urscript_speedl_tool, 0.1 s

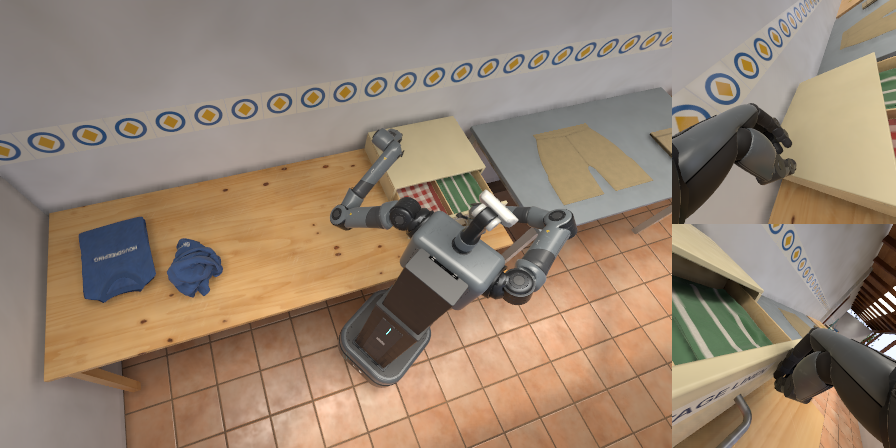R 813 1492 909, 23 94 25, 65 -34 68, 0, tips 16 39 123, 24 50 124, 6 50 124, -13 52 121. L 363 1287 1137, 9 98 16, -52 19 -83, 17, tips 17 -30 123, 25 -64 125, 6 -64 124, -14 -64 121. Base. Camera 2379, 7 87 49, 100 -8 0

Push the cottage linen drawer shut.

speedl(in_tool([0.089, 0.043, 0.017, 0.04, 0.00, -0.08]), a=5) # right
rq_move(255) # right
set_thumb([0.000, 0.000, 0.000]) # right
set_index([0.000, 0.000, 0.000]) # right
set_middle([0.000, 0.000, 0.000]) # right
set_ring([0.000, 0.000, 0.000]) # right
speedl(in_tool([0.000, 0.000, 0.000, 0.00, 0.00, 0.00]), a=5) # left
rq_move(210) # left
set_thumb([0.000, 0.000, 0.000]) # left
set_index([0.000, 0.000, 0.000]) # left
set_middle([0.000, 0.000, 0.000]) # left
set_ring([0.000, 0.000, 0.000]) # left
set_base([0.000, 0.000, 0.00])
